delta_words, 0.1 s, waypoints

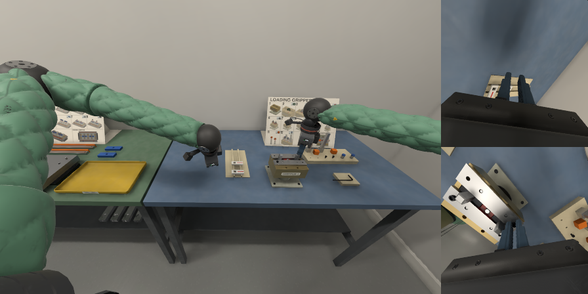R 360 417 528, 1 100 0, 49 -1 87, 8. L -41 430 501, 0 87 50, -19 -49 85, 15. Base. Camera 545, 0 58 81, 100 0 0

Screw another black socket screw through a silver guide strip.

R right 0 tipaway 0 open 5 L left 1 B500501500
